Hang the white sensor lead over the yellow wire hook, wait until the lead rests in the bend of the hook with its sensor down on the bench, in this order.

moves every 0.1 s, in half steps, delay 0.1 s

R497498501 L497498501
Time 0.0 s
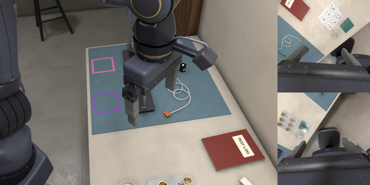C547 R467589264500600501436500423110e389541254 L505595337500600500436500423110e434534370

L498502504502496501500
L501510513501492503492
R496500498 L506522527503484508500
L510530537503478512486
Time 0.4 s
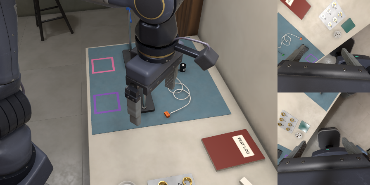C547 R467589264500600501436500423110e390541254 L506598340497600501442499419102e435535370

L513536545505472513500
L513540549505470513494
L515542550506468516500
L513542549506468516494
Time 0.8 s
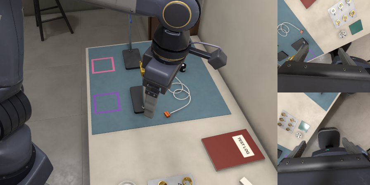C547 R467589264500600501436500423110e389541254 L509607350485599503461497408090e443536367

L513544549506468516500
L512544547507470514494
L513544545507470514500
L513546545506468516493
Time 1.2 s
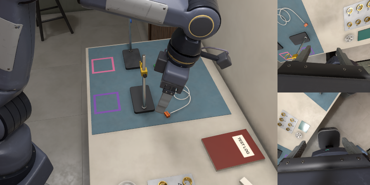C547 R467589264500600501436500423110e389541254 L513617361473596502484498401078e453540365

L513550545505468513500
L514552543503468508493
L516552544501466503500
L517554542500466500494
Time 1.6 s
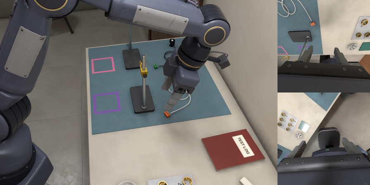C547 R467589264500600501436500423110e389541254 L517628370466594497509500400064e463547365

L517558542500464500500
L517560540500464500494
L516558538501466498500
L515554535501470498500
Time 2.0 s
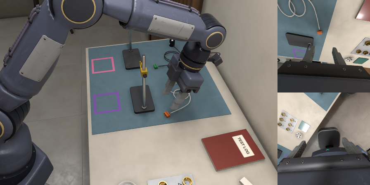C547 R467589264500600501436500423110e389541254 L521642379468594488535500406052e471554367

L511544529501476498500
L506530520501482498500
L502516510500490500500
L498504504500496500497
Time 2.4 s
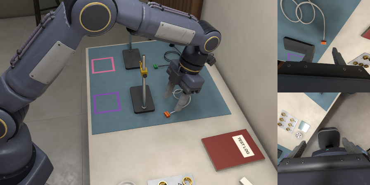C547 R467589264500600501436500423110e389541254 L523649384470594483548500412052e474559370

hold
hold
L498498499
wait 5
L496496498
hold
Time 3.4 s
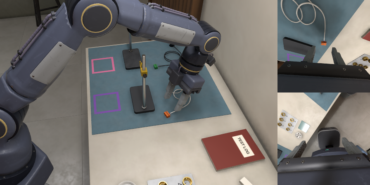C547 R467589264500600501436500423110e389541254 L523649384470594483548500412049e474559370

L496496500
hold
hold
L493512497500500500497
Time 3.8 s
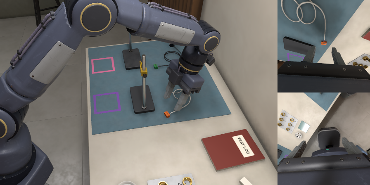C547 R467589264500600501436500423110e389541254 L523649384470594483548500412049e474558370

L489526495500500500491
L485538494
L485542494501500498488
L487536494
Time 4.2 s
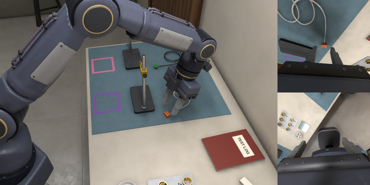C547 R467589264500600501436500423110e389541254 L520657383470594484548500412036e475560370

L489526495
L493514497
hold
hold
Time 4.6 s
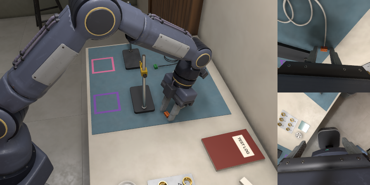C547 R467589264500600501436500423110e389541254 L519661382470594484548500412036e476560370

L497498501500502500464
hold
L498498499500500500500
hold
hold
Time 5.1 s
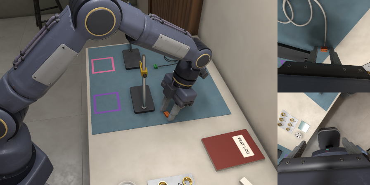C547 R467589264500600501436500423110e389541254 L519661382470594484547500412021e476560369

hold
hold
hold
L497480501501504498500
L497458503501506498500
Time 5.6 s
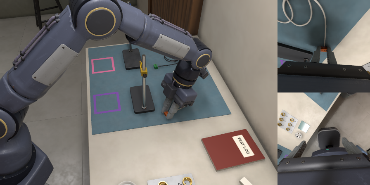C547 R467589264500600501436500423110e389541254 L519658382470594485546500411019e476560369

L496430509502512496500
L492414518502516495500
L489406530506518487500
L487406545507518479500
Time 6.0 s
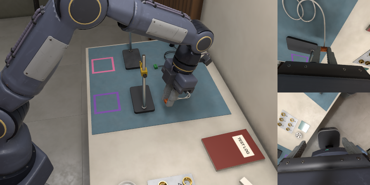C547 R467589264500600501436500423110e389541254 L518643386474596490537500407019e467551369

L485408555507520475500
L483412560507518475500
L483418560508518477500
L484426556507516479500
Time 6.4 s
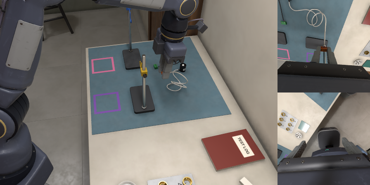C547 R466589264500600501436500423110e389541254 L515624398491600497523499403019e451541371

L488444543505512485500
L491462526503508488500
L494482513
hold
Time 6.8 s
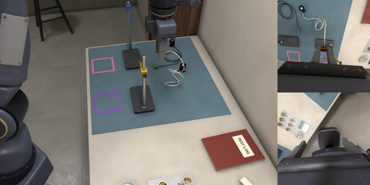C547 R467589264500600501436500423110e390541254 L514616405500600500517500401019e445538372

L498498499
hold
hold
hold
L480498496
